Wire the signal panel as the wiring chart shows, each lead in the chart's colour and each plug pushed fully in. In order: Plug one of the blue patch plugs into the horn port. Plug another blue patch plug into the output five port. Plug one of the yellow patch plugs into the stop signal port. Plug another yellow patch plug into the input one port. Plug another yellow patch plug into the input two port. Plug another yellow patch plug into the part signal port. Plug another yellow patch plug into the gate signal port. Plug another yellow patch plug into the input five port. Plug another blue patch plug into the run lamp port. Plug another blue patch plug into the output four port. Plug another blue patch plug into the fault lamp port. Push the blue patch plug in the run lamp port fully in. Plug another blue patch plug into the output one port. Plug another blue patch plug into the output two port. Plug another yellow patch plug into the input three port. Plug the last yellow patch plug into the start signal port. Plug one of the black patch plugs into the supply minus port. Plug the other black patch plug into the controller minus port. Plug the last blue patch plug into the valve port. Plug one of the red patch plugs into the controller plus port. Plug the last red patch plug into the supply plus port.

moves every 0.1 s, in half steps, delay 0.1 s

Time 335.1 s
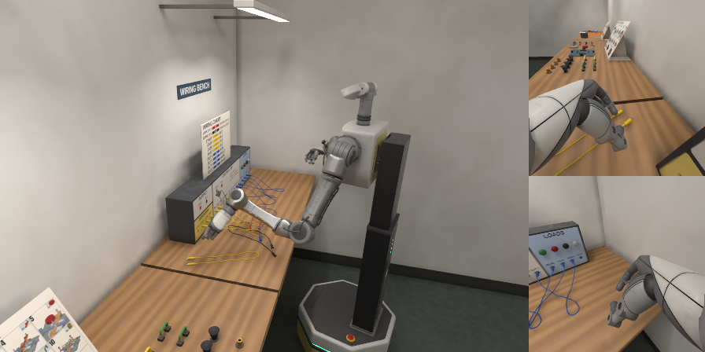C521 R579682784445580475459501591012t516531622i518571623m507547580r489544571e703659754 L432704577440580504506499600013t516469622i518429623m506453580r489457571e542686569

L477560483498452499500
L489558494499466502500
L499544497499482502500
L503528499
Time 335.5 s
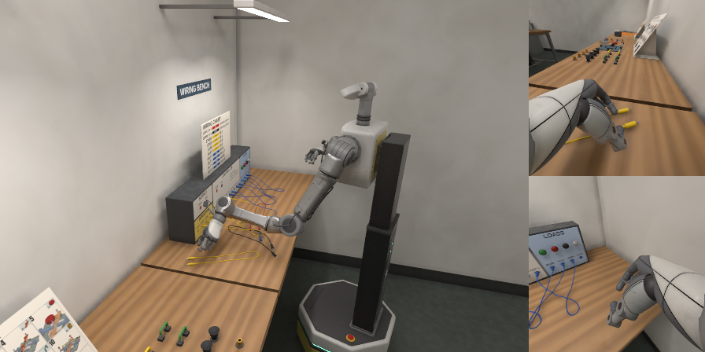C521 R579682784445580475459501591012t516531622i518571623m507547580r489544571e703659754 L428716574441580488479500598013t516469622i518429623m506453580r489457571e536685581

L503514499
L501506498
hold
hold
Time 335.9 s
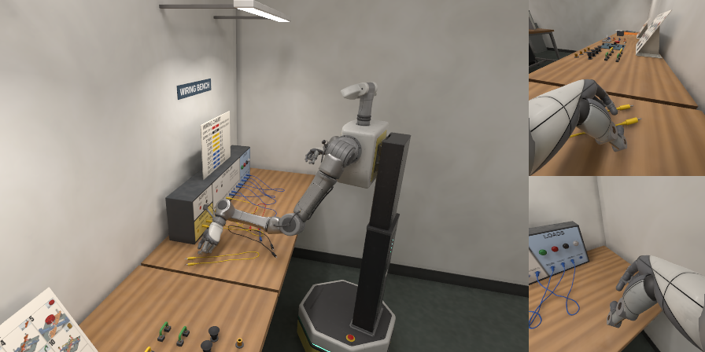C521 R579682784445580475459501591012t516531622i518571623m507547580r489544571e703659754 L428719574441580487479500598013t516469622i518429623m506453580r489457571e536686581

hold
L488502491
L476506485500498500500
L467510481
L465516480500498500500
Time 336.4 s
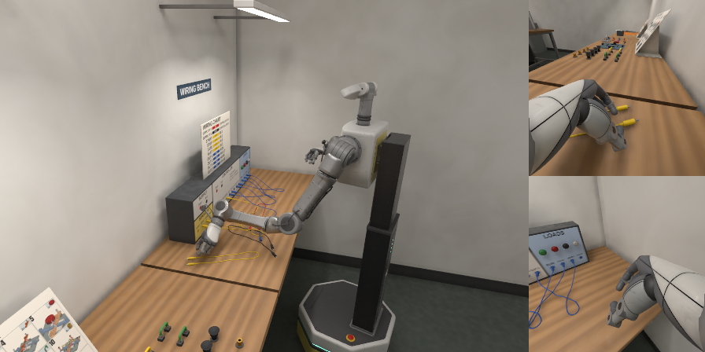C521 R579682784445580475459501591012t516531622i518571623m507547580r489544571e703659754 L423720571441580487478500598013t516469622i518429623m506453580r489457571e531683582

L478520485
L492522493
L499520497
L500516500
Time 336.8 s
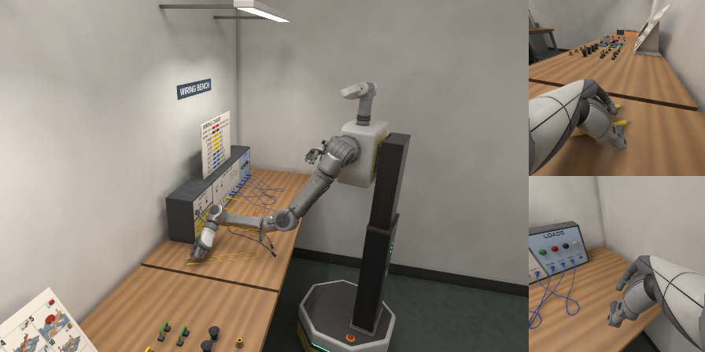C521 R579682784445580475459501591012t516531622i518571623m507547580r489544571e703659754 L420725569441580486478500597013t516469622i518429623m506453580r489457571e528681584

L500510500
L503506499
hold
hold
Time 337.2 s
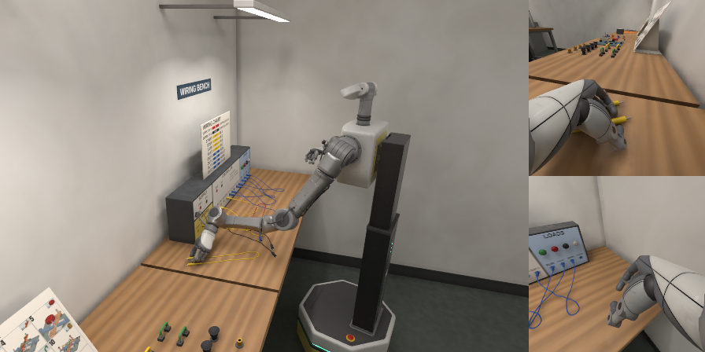C521 R579682784445580475459501591012t516531622i518571623m507547580r489544571e703659754 L420727570441580486478500597012t516469622i518429623m506453580r489457571e528681584

Lt500498500i500501500
L501502498t501495500i500504500
hold
Lt501495500i501505500
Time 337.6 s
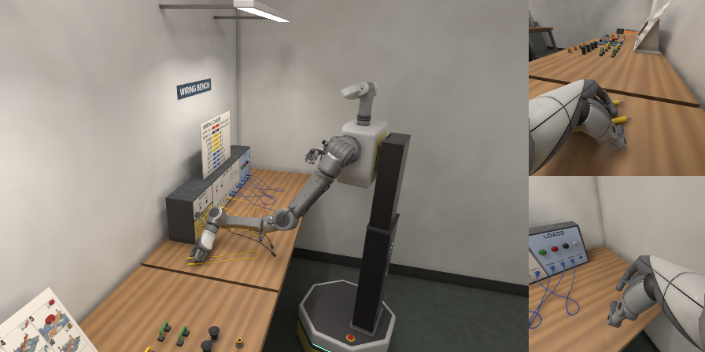C521 R579682784445580475459501591012t516531622i518571623m507547580r489544571e703659754 L419727570441580486478500597008t517466622i518431624m506453580r489457571e528681584

Lt501496500i501505500
Lt501496500
Lt501496500i500505500
Lt501496500i500505500
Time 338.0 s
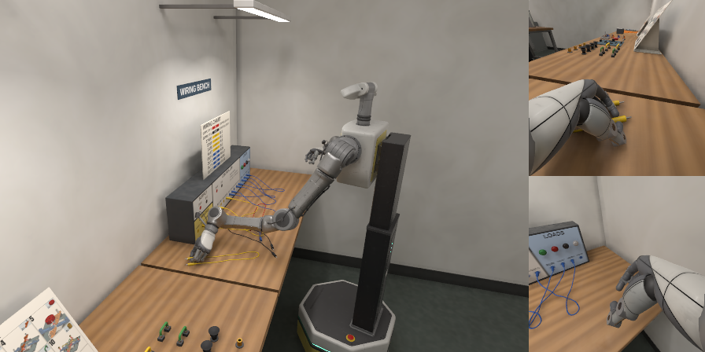C521 R579682784445580475459501591012t516531622i518571623m507547580r489544571e703659754 L420727570441580486478500597001t518462622i519435624m506453580r489457571e528681584

Lt500499500i500502499
Lt500494498i501506497m500500498r500500498
Lt501490496i502510495m500500496r500500497
Lt501489496i502510495r500500497
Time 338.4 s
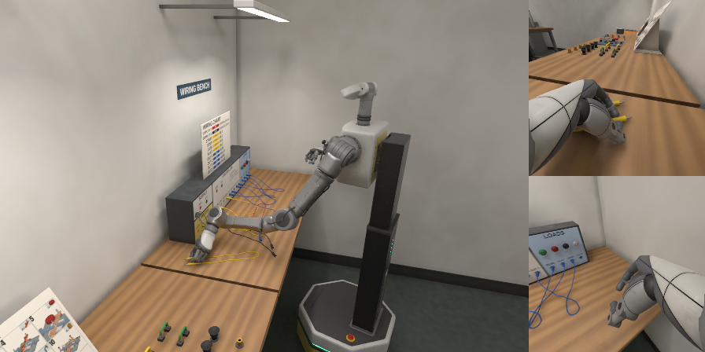C521 R579682784445580475459501591012t516531622i518571623m507547580r489544571e703659754 L420727570441580486478500597000t518460622i519437623m506453579r489456570e528681584

Lt500490497i501509496m500500497r500500497
Lt500494499i500506498m500500497r500500497
Lt500496499i500504498m500500497r500500497
L503498499t500494498i501507497m500500497r500499497
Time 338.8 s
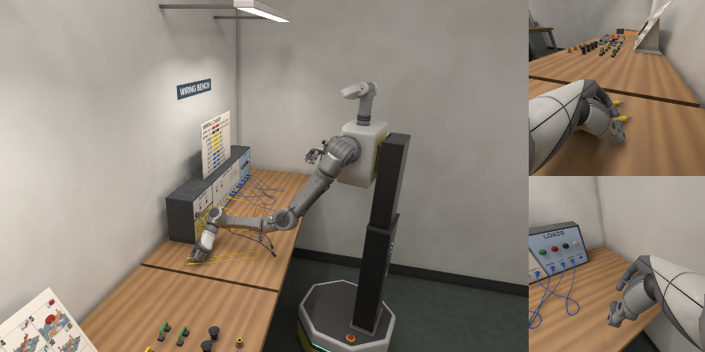C521 R579682784445580475459501591012t516531622i518571623m507547580r489544571e703659754 L420727570441580486478500597000t518460622i519437624m507453574r489456566e528681584

L501488498t500492497i501508496m500500497r500499497
L501472498t500494498i501507497m500500497r500499497
L503450499t500495498i501505498m500500497r500499497e497496486
L507432503500502500500t500495498m500499498r500499498e501496481
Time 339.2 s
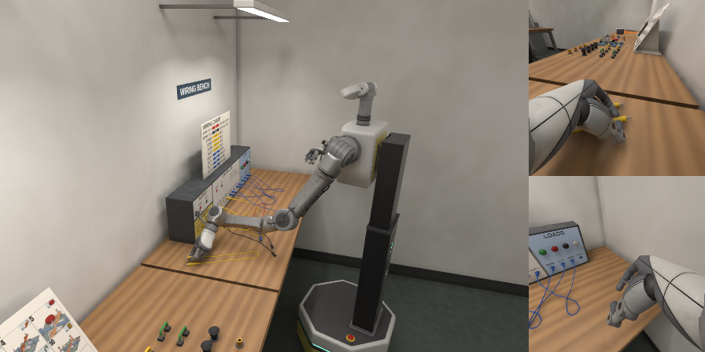C521 R579682784445580475459501591012t516531622i518571623m507547580r489544571e703659754 L420723569441580486478500597000t518460622i519437624m507453570r489455562e529681582

L523412513500506500500t500495498m500499498r500499499e511504481
L543402522502508501500t500493498i501507497e524512481
L566414535503508499500t500492497i501508496e535520487
L581430545501508498500t500491497i501509496e541524494
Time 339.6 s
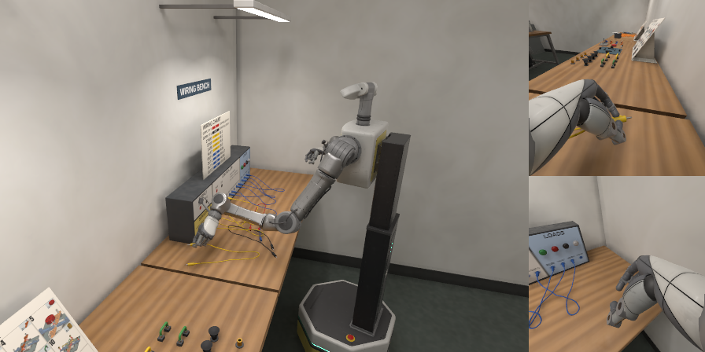C521 R579682784445580475459501591012t516531622i518571623m507547580r489544571e703659754 L427704573440580490482499598000t518460622i519437624m507452568r489454561e534684578

L590440551500510500500t500490496i502510495
L593446554500510500500t500489496i502511495r500499499e549530523
L593448554501508498500t500489496e553536563
L593448554501508498500t500489496e556536589
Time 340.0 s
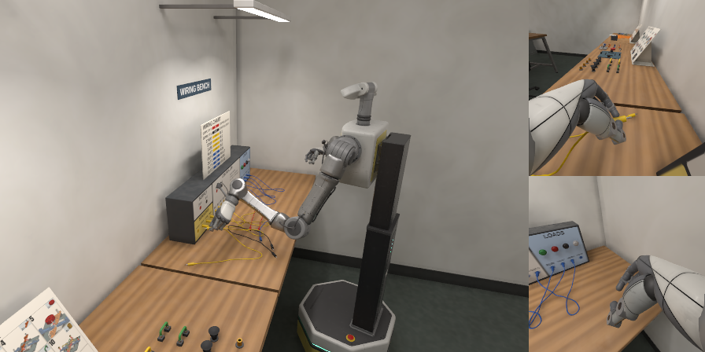C521 R579682784445580475459500591012t516531622i518571623m507547580r489544571e703659754 L449689587440580495491499600000t518459622i519438624m507452568r489453560e546691583

L593448554501508498500t500489496e550528572
L592450556500508500500t500489496
L584460568500508500500t500489496e537512556
L569476583501510498500t500489496e539508583
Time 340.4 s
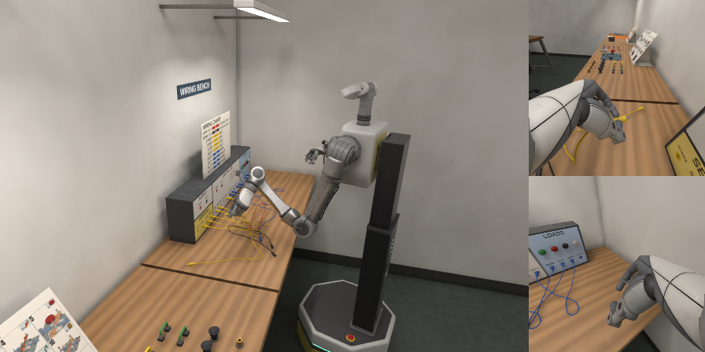C521 R579682784445580475459501591012t516531622i518571623m507547580r489544571e703659754 L467680598440580499496498600000t518459622i519438624m507452568r489453560e556696597

L538502599501510498500t500489496
L509526608501508498500t500489496
L491540610501508498500t500491496i502510495
L484544607501510498500t500490496i502511495e498492540
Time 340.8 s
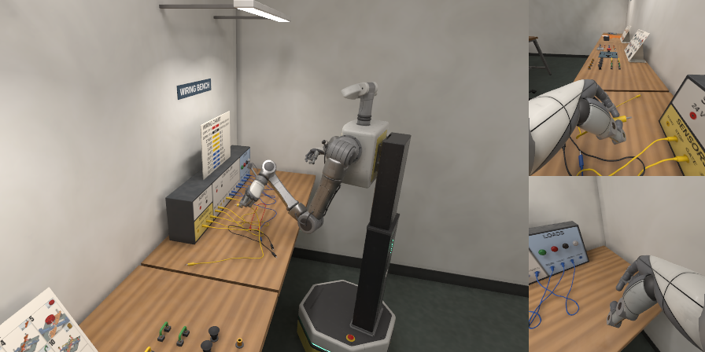C521 R579682784445580475459501591012t516531622i518571623m507547580r489544571e703659754 L473682620441581503503498600000t518459622i519438624m507452568r489453560e562696613

L482544606503512499500t500489496i502512494e485492524
L482544604502512501500t500489496e478490524
L482546604503510499500t500489496e476486530
L480546606503510499500t500489496e467482530
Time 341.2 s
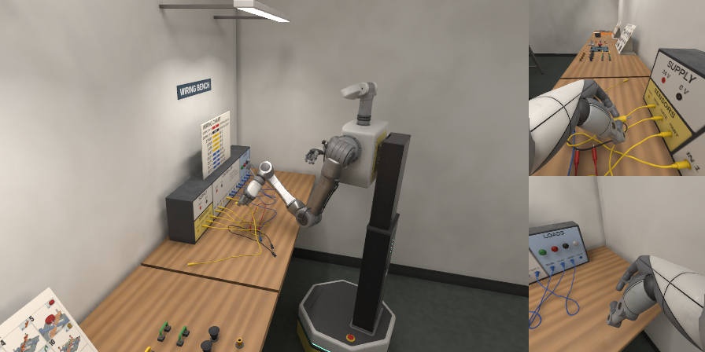C521 R579682784445580475459501591012t516531622i518571623m507547580r489544571e703659754 L469692644442581507510499599000t518459622i519438624m507452568r489453560e558693619

L479544607503512499500t500489496e465480532
L478544605503512499500t500489496e465476536
L471548600504510500500t500489496e460472538
L462550590504510500500t500489496e454466538
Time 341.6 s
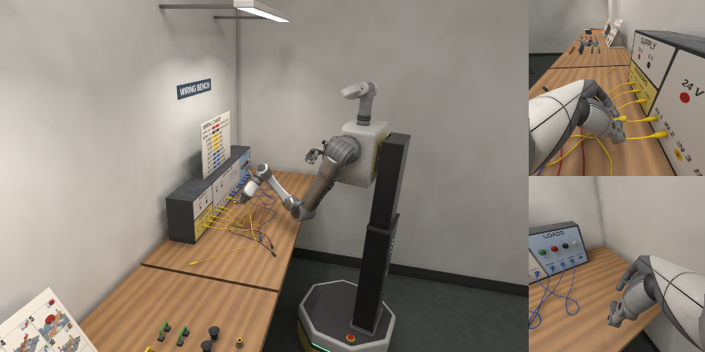C521 R579682784445580475459501591012t516531622i518571623m507547580r489544571e703659754 L463704671443581512518498598000t518459622i519438624m507452568r489453560e549688627

L453546563t500489496e456466533
L450538537503504499500t500489496
L460526517t500489495
L472514507t499489495
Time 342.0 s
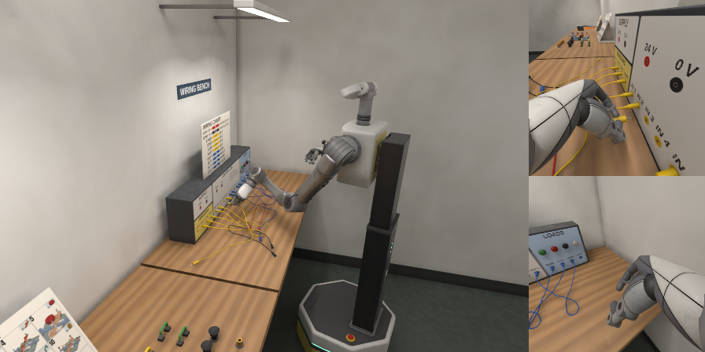C521 R579682784445580475459501591012t516531622i518571623m507547580r489544571e703659754 L454713681443581514520498598000t518459622i519438624m507452568r489453560e541681633

L485508501t499489496
L494502500t499489496
Lt499491497i502510496
L499498497t499494498i501506497
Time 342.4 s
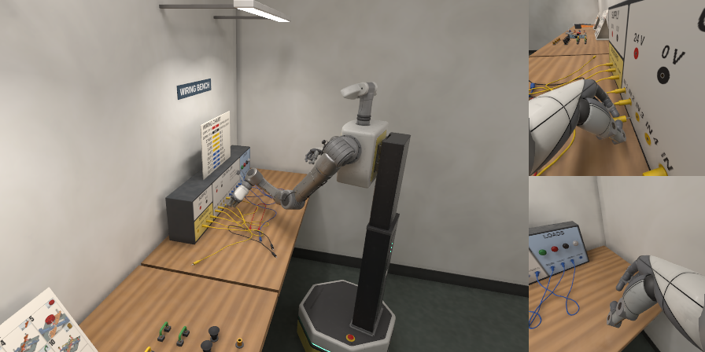C521 R579682784445580475459501591012t516531622i518571623m507547580r489544571e703659754 L451714682443581515521497598000t518459622i519438624m507452568r489453560e540680634

Lt499495499i501505498
Lt499495498r500500501
Lt499495498
Lt499495498i501506497
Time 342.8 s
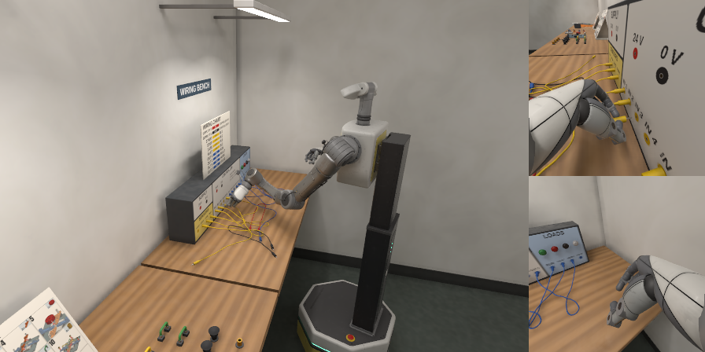C521 R579682784445580475459501591012t516531622i518571623m507547580r489544571e703659754 L451715682444581515521497598000t518460622i519437624m507452568r489453560e540680634

Lt499495498m500500501
L496498499501502503500t499495498r500501500
L494500500502504505500t499495498
L492500499t499495498
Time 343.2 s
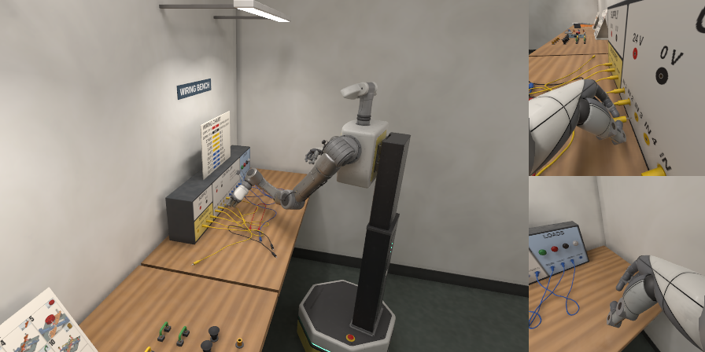C521 R579682784445580475459501591012t516531622i518571623m507547580r489544571e703659754 L450715683443580516522497597000t518460622i519437624m507452569r489454561e540681633

L491498501t499495498
L491496501t499495498
L494498500t499495498
L496498499t499494499
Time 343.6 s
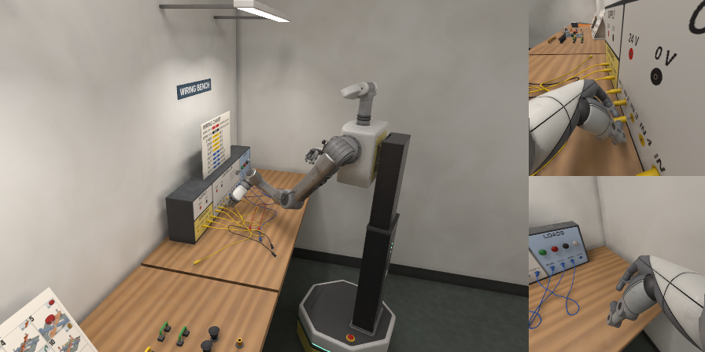C521 R579682784445580475459501591012t516531622i518571623m507547580r489544571e703659754 L448715683442580516523496597000t518460622i519437624m507452569r489454561e539680634

Lt499494499
L499498497t499494498
Lt499495498
Lt498495498
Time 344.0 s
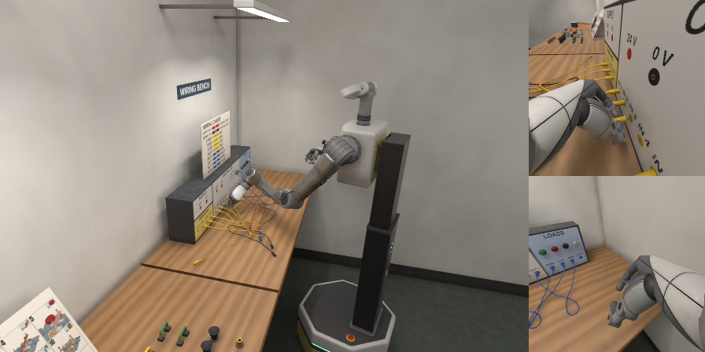C521 R579682784445580475459501591012t516531622i518571623m507547580r489544571e703659754 L448715683442580517523496597000t518460622i519437624m507452569r489454561e539679634

Lt498495498
Lt498493498i501507497r500500501
Lt499489496i502510495
L498498499t499488495i502512494
L496498499t499488495m500500499r500500499
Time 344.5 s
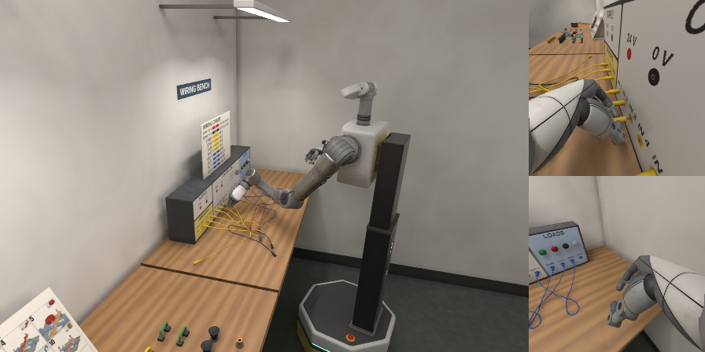C521 R579682784445580475459501591012t516531622i518571623m507547580r489544571e703659754 L447715683442580517523496597000t518460622i519438624m507452569r489454562e538679634

L496498499t499487495i502513493
L492498499t499484494i503516492r500499499
L487498501t500481492i504518490
L487500501t500479490i504520488
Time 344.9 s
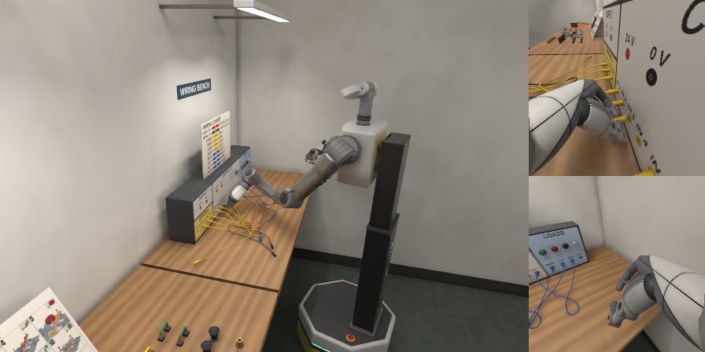C521 R579682784445580475459501591012t516531622i518571623m507547580r489544571e703659754 L446714684442580517523496597000t518460622i519439623m507452568r489453560e537678635

L487498501t501476489i505522487
L485498499t501474487i505523485
L487500500t501474487
Lt501474487
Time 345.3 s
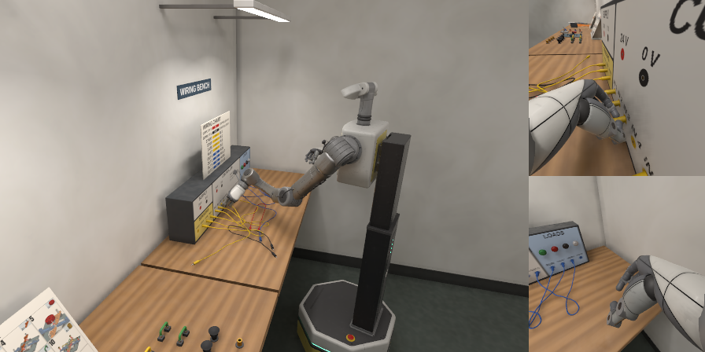C521 R579682784445580475459501591012t516531622i518571623m507547580r489544571e703659754 L445715684442580516523497597000t518460622i519439623m507452568r489453560e536677636

Lt501474488
Lt501474488
Lt501474488i505523486
Lt501474487
Lt501474487
L492498499t501480491i504518490
L496498499t500493497i501507497
L499498497t500501500i500500501
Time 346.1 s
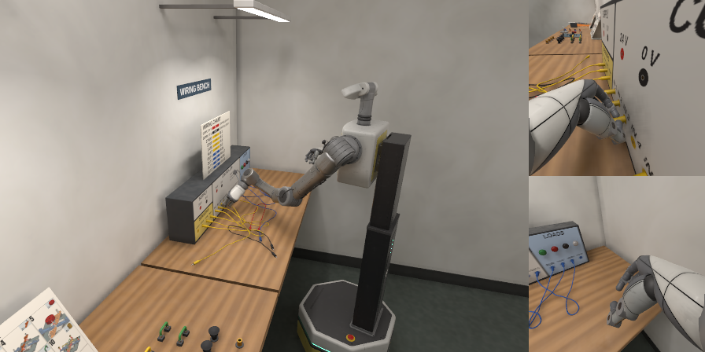C521 R579682784445580475459501591012t516531622i518571623m507547580r489544571e703659754 L445715684442580517523497597000t518460622i519439623m507452568r489453560e537677636

Li500499500
L501498498t500501500
L503496499i500499499
L503490497t500503500i500498500
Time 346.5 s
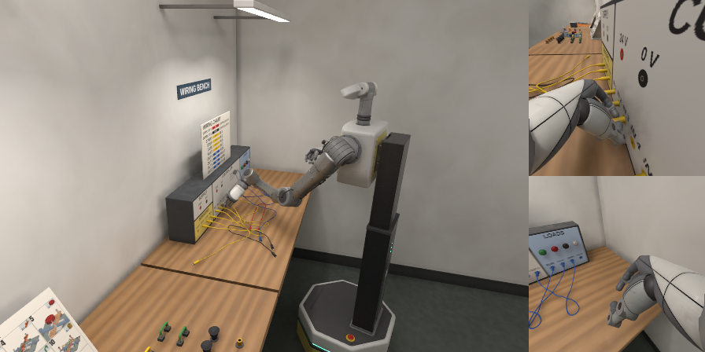C521 R579682784445580475459501591012t516531622i518571623m507547580r489544571e703659754 L444714684442580517523496597001t518462622i519437623m507452568r489453560e537677636

L511470493t499507500i499493500m500501504r500501503
L521450489i499493500m500501507r500503506
L547444483500510500500i499495500m500502508r500503507e518526468
L572446473500522500500m500500507r500502507e534546442
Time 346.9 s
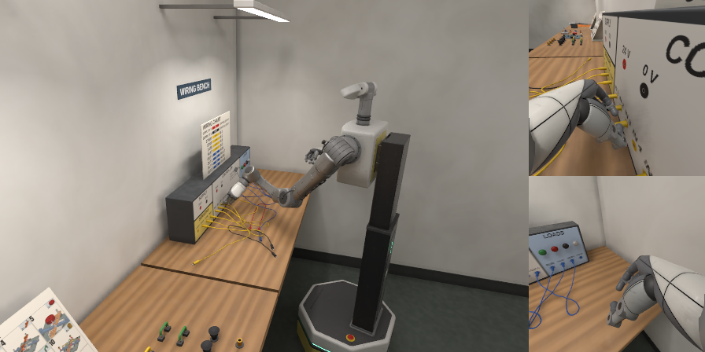C521 R579682784445580475459501591012t516531622i518571623m507547580r489544571e703659754 L448707683442580518524496597010t517468622i518430623m507453573r489455565e539681632

L582452447497536501500m500500505e545558408
L578458422497548501500r500500503e547558374
L559466400498554499500e539546350
L537470384498556499500e530528334
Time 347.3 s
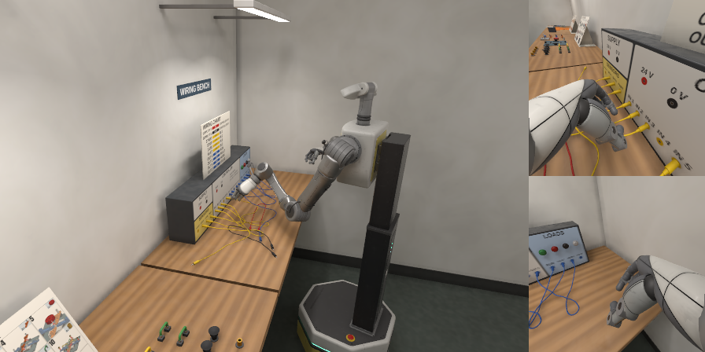C521 R579682784445580475459501591012t516531622i518571623m507547580r489544571e703659754 L466696668451580536556497583012t517469622i518429623m507453579r489457571e549693606

L525470377499556502500m500500501e523508323
L523470376499556502500e524486317
L521468375499556502500e526464311
L521468375499556502500e531440309
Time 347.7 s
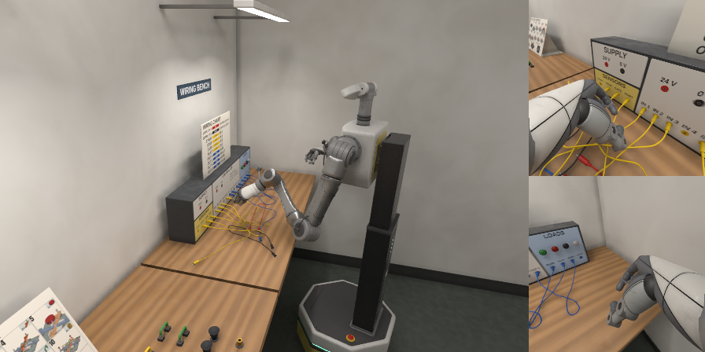C521 R579682784445580475459501591012t516531622i518571623m507547580r489544571e703659754 L471690645467580550583499556012t517469622i518429623m507454580r489457571e554690565

L520468377500556500500e535414308
L519468381500554500500e539388316
L516472401501544503500e536388351
L512478428502532501500
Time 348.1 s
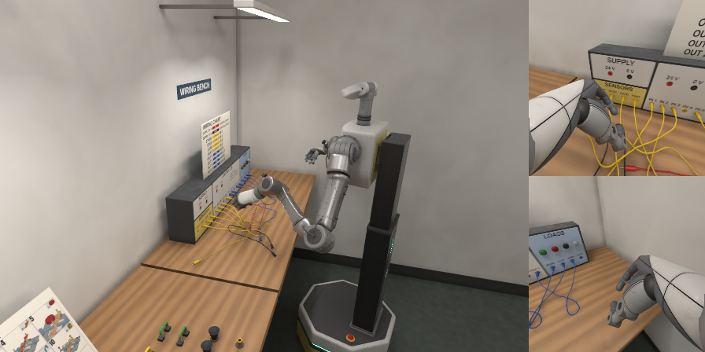C521 R579682784445580475459500591012t516531622i518571623m507547580r489544571e703659754 L476684620489580559598500519012t517469622i518429623m507454580r489457571e562669528

L507488460500518500500
hold
hold
hold
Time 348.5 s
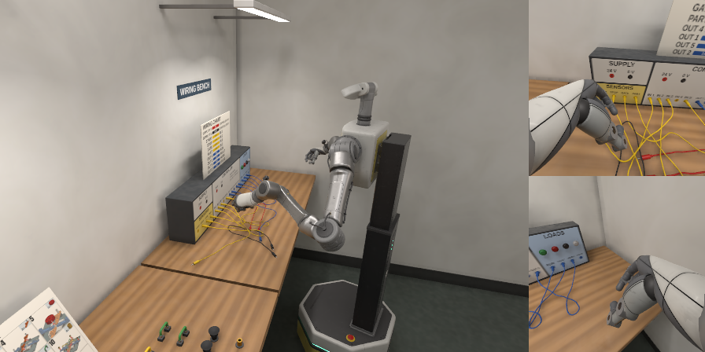C521 R579682784445580475459501591012t516531622i518571623m507547580r489544571e703659754 L477682613496580560600500507012t517469622i518429623m507454580r489457571e564662520

hold
B499504501
B498511503
B497519505
